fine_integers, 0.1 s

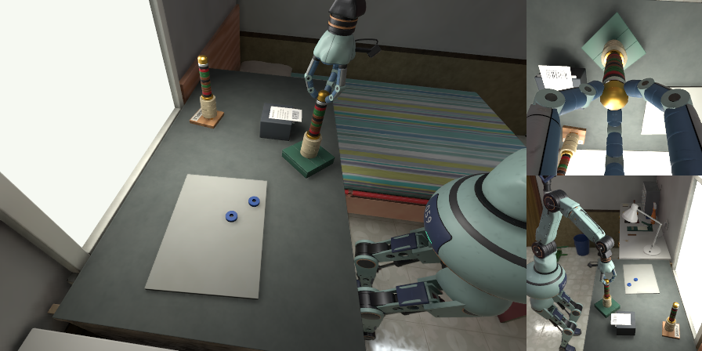R 414 -165 246, 0 0 -100, 35 94 0, 26, tips 0 -21 147, 19 10 147, -18 11 147. Base. Camera 445 460 573, 12 -66 -74, -97 -24 5
41367,-16522,24625,5629,30863,30,2600,0,-2126,14674,1874,990,14653,-1757,1064,14675,0,0,0

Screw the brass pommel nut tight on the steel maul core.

41355,-16529,24633,12802,28638,13,1137,0,-1223,14319,703,395,14133,-589,378,14162,-18,-21,0
